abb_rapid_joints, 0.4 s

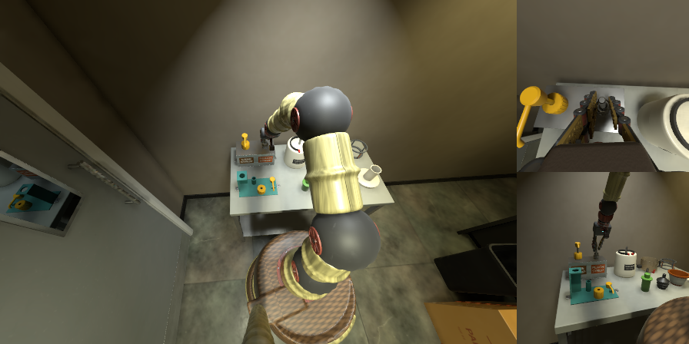R joints 9 8 43 88 0 6 0, 718 -113 198, 56 -9 -82, -16 -99 0, 24. Torso joints 254. Camera 46 167 933, 52 -18 -83, -33 -94 0
MoveAbsJ [9.4,8.2,43.0,87.6,0.2,6.4,-0.2], vmax, fine, tool0;
g_MoveTo 24.2;
Set_torso [254.0];

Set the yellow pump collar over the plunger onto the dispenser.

MoveAbsJ [8.8,2.2,42.5,92.9,-0.9,9.9,0.4], vmax, fine, tool0;
g_MoveTo 68.8;
